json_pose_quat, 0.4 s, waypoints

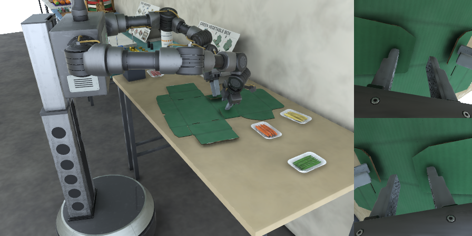R 657 -95 862, -8 55 -83, 11 -83 -55, 40. L 640 23 861, 7 -55 -83, 11 -83 55, 40. Base. Camera 269 -1344 1517, 11 86 -49, 99 -14 -3
{"right": {"position": [0.657, -0.095, 0.862], "rotation": [0.287, -0.955, -0.066, 0.020], "gripper": 0.040}, "left": {"position": [0.640, 0.023, 0.861], "rotation": [0.287, 0.956, 0.065, 0.019], "gripper": 0.040}, "base": [0.000, 0.000, 0.000]}

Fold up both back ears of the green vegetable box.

{"right": {"position": [0.656, -0.160, 0.907], "rotation": [0.240, -0.968, -0.067, 0.015]}, "left": {"position": [0.622, 0.085, 0.906], "rotation": [0.241, 0.968, 0.067, 0.016]}, "base": [0.000, 0.000, 0.001]}
